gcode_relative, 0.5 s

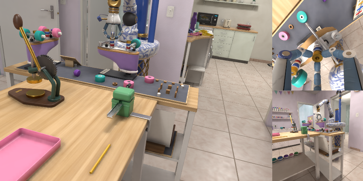R 472 49 1011, 0 1 -100, -91 -40 0, 27, tips 0 -23 132, 19 9 132, -18 10 132. Base. Camera 1678 586 1246, -88 -26 -39, -32 94 10

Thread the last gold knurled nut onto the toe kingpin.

G91 G1 X0.6 Y-0.3 Z0.8 A-0.3 B-0.2 C58.1 S28.8
M100 (index) 1.3 0.2 -0.7
M100 (middle) -0.9 1.0 0.1
